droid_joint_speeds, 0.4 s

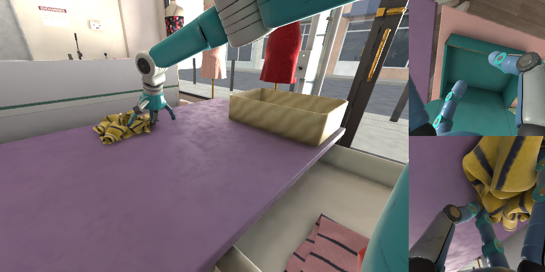R joints 80 37 -97 37 97 -51 33, 696 -357 824, 36 -9 -93, 90 -24 37, 0, tips 0 -3 123, 81 0 120, 0 5 127, -77 0 121. L joints 86 82 -42 136 125 -104 50, 273 268 1111, 1 1 -100, -86 51 0, 40, tips 0 27 123, 95 0 109, 0 -27 123, -96 0 108. Torso joints 421. Base. Head -45 25. Camera 143 -65 1045, 64 -64 -42, -71 -71 0

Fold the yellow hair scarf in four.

[0.11, 0.27, -0.05, 0.46, -0.10, -0.03, 0.24, 1.00, 0.000, 0.000, 0.000, -0.009, 0.000, 0.007, 0.000, 0.000, 0.000, 0.000, 0.000, 0.000, 0.00, 0.00, 0.00, 0.00, 0.00, 0.00, 0.00, 0.68, 0.000, 0.000, 0.000, 0.000, 0.000, 0.000, 0.000, 0.000, 0.000, 0.000, 0.000, 0.000, 0.000, 0.000, 0.000, 0.000, 0.00, 0.00]
